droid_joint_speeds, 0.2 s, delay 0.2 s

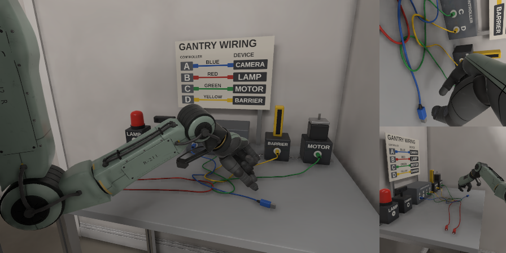R joints 53 -7 122 13 -66 -71, 393 -371 64, 2 -63 -77, 100 7 -4, 13, tips 19 34 148, 21 78 150, 8 53 90, -13 48 80. Torso joints 666. Base. Camera -196 -396 398, 90 31 -29, 32 -95 -3

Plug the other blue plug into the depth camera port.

[0.02, -0.02, -0.06, -0.05, 0.15, 0.10, 0.89, 0.000, 0.000, 0.000, 0.000, 0.000, 0.000, 0.000, 0.000, 0.000, 0.000, 0.000, 0.000, 0.000, 0.000, 0.000, 0.00]
